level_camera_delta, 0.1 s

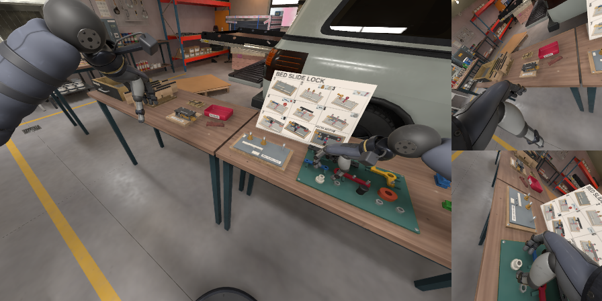R 346 394 349, 0 100 0, -44 0 90, 44, tips 15 17 124, 24 76 125, 6 76 125, -10 41 66, -22 39 60. L -235 203 426, 0 100 0, 6 0 -100, 96, tips 15 12 123, 21 -106 124, 4 -106 125, -13 -107 122, -28 -104 102. Base. Camera 452, 0 66 76, 100 0 0

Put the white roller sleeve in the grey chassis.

R500511500500500500500t500500500i500500500m500500500r500500499l501500500 L500500501 B500500500
